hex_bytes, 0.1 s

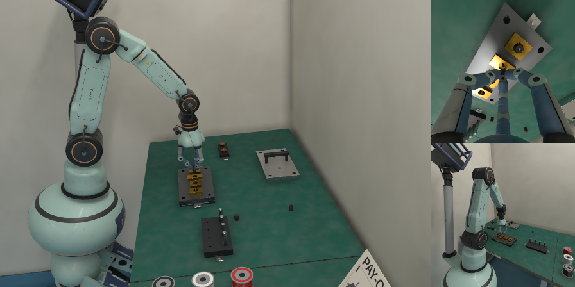R -135 734 1392, -1 100 0, 98 1 19, 9, tips 0 -13 146, 11 6 146, -10 6 146. Base. Camera 817, -3 42 91, 100 7 0

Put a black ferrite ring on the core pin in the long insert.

7FF8048107FC7E97FFFFF800800800800800800800800800800800800
